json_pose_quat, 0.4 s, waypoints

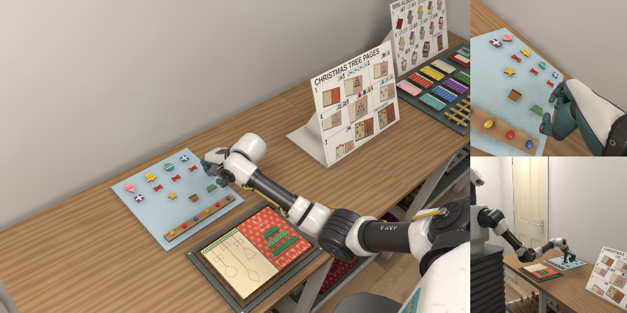R 583 -421 38, 0 1 -100, 93 -37 -1, 13, tips 17 27 106, 18 66 108, 7 44 74, -10 40 66, -21 39 60. Base. Camera 230 367 1008, 25 -66 -71, -90 -43 9
{"arm": {"position": [0.583, -0.421, 0.038], "rotation": [0.004, -0.828, -0.560, 0.000], "gripper": 0.013, "thumb": [0.017, 0.027, 0.106], "index": [0.018, 0.066, 0.108], "middle": [0.007, 0.044, 0.074], "ring": [-0.010, 0.040, 0.066], "little": [-0.021, 0.039, 0.060]}, "base": [0.000, 0.000, 0.000]}

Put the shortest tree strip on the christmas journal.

{"arm": {"position": [0.587, -0.411, 0.014], "rotation": [0.000, -0.829, -0.560, 0.000], "gripper": 0.014}}
